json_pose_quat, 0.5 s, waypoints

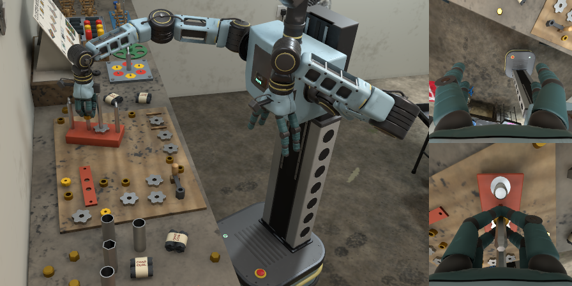R 598 -396 115, 0 0 -100, -63 -78 0, 0, tips 19 -2 130, 19 5 130, -19 4 130, -19 -2 129. L 377 294 364, 0 0 -100, 0 -100 0, 112, tips 19 66 131, 19 -66 131, -19 -66 131, -19 66 131. Base. Camera 1104 984 1051, -50 -64 -59, -81 58 6
{"right": {"position": [0.598, -0.396, 0.115], "rotation": [0.001, 0.943, -0.333, 0.000], "gripper": 0.000, "thumb": [0.019, -0.002, 0.130], "index": [0.019, 0.005, 0.130], "middle": [-0.019, 0.004, 0.130], "ring": [-0.019, -0.002, 0.129]}, "left": {"position": [0.377, 0.294, 0.364], "rotation": [0.001, -1.000, 0.000, 0.001], "gripper": 0.112, "thumb": [0.019, 0.066, 0.131], "index": [0.019, -0.066, 0.131], "middle": [-0.019, -0.066, 0.131], "ring": [-0.019, 0.066, 0.131]}, "base": [0.000, 0.000, 0.000]}

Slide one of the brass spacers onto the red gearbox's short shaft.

{"right": {"position": [0.599, -0.396, 0.109], "rotation": [0.001, 0.944, -0.330, 0.001], "gripper": 0.016, "thumb": [0.019, -0.017, 0.131], "index": [0.019, 0.017, 0.131], "middle": [-0.019, 0.017, 0.131], "ring": [-0.019, -0.017, 0.131]}, "left": {"rotation": [0.001, -1.000, -0.001, 0.000]}}
